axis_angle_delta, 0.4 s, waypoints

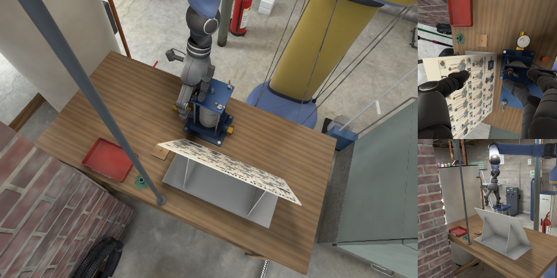R 776 -394 264, 25 -1 -97, -97 2 -25, 95, tips 0 -50 176, 15 91 171, -15 45 178. Base. Camera 1148 -217 900, -40 -11 -91, -39 92 6

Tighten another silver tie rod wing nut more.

position: -2.5 3.3 2.0; rotation: 0.03 -0.06 1.00 13.5; gripper: 7.7; thumb: 0.0 0.0 0.0; index: 0.0 -4.1 0.7; middle: 0.0 0.3 0.0
base: 0.0 0.0 0.0
